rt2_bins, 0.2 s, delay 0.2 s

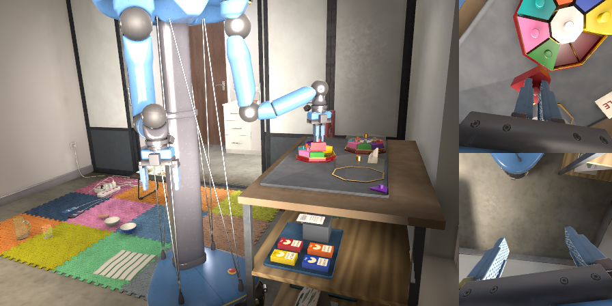R 405 -273 918, 0 0 -100, 60 80 0, 94. L 318 504 941, 0 0 -100, 30 95 0, 13. Base. Camera 1386 -583 1268, -84 49 -25, 51 86 -5

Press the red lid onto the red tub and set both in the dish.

0 128 128 128 128 128 128 0 118 152 128 128 128 206 255 128 128 128
